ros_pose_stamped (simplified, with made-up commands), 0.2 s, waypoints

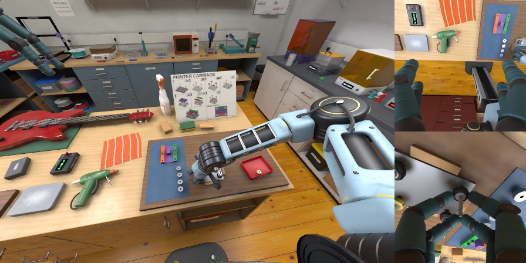R 403 -69 915, 26 12 -96, -42 91 0, 18, tips 19 -17 131, 19 18 131, -19 7 127, -19 -7 128. L 476 304 1351, 0 0 -100, 0 -100 0, 112, tips 19 66 131, 19 -66 131, -19 -66 131, -19 66 131. Base. Head -10 45. Camera 134 -13 1451, 69 -12 -71, -17 -98 0
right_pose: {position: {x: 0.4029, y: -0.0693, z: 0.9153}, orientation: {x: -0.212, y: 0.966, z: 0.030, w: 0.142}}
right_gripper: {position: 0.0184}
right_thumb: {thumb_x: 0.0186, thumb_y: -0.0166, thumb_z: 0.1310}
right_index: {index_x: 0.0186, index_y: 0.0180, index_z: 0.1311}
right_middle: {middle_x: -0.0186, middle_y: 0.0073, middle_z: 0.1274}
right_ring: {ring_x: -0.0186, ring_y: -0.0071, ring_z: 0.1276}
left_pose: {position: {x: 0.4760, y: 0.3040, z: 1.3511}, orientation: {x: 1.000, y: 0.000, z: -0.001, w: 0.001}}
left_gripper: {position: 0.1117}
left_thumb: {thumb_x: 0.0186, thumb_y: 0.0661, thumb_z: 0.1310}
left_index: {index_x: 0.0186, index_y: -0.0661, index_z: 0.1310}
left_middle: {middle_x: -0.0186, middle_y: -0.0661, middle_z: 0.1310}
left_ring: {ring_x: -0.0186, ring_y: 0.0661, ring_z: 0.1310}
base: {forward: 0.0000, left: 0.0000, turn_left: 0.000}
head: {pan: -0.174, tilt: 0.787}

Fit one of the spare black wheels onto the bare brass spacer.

right_pose: {position: {x: 0.4029, y: -0.0698, z: 0.9130}, orientation: {x: -0.212, y: 0.966, z: 0.031, w: 0.143}}
right_gripper: {position: 0.0036}
right_thumb: {thumb_x: 0.0186, thumb_y: -0.0098, thumb_z: 0.1288}
right_index: {index_x: 0.0186, index_y: 0.0058, index_z: 0.1270}
right_middle: {middle_x: -0.0186, middle_y: 0.0068, middle_z: 0.1271}
right_ring: {ring_x: -0.0186, ring_y: -0.0066, ring_z: 0.1273}
left_pose: {position: {x: 0.4760, y: 0.3038, z: 1.3511}, orientation: {x: 1.000, y: 0.000, z: -0.001, w: 0.001}}
